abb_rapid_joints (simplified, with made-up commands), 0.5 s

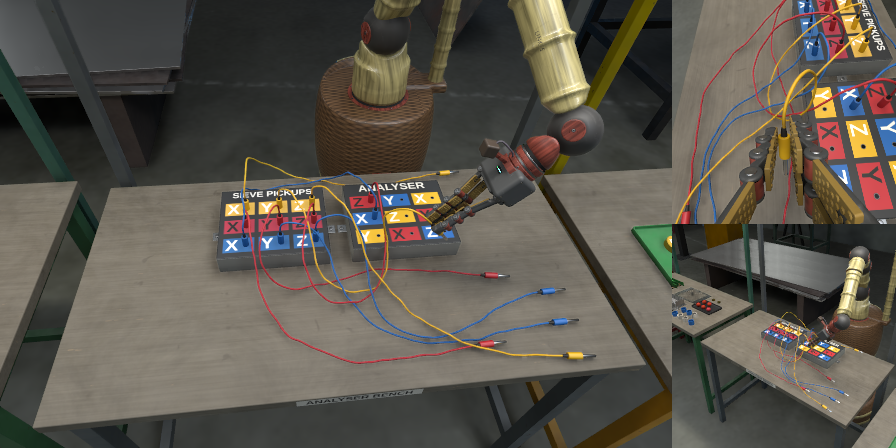R joints -18 20 28 81 -40 71 -50, 620 16 180, -1 -65 -76, -100 2 -1, 13. Torso joints 184. Base. Camera 1162 -270 809, -66 10 -75, 11 99 3
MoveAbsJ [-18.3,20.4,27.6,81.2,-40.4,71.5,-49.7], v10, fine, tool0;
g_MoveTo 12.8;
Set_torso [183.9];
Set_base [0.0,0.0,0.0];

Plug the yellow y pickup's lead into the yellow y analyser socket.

MoveAbsJ [-23.2,21.4,31.9,85.7,-54.9,83.3,-37.1], v150, fine, tool0;
g_MoveTo 0.0;
Set_base [0.0,0.2,0.0];
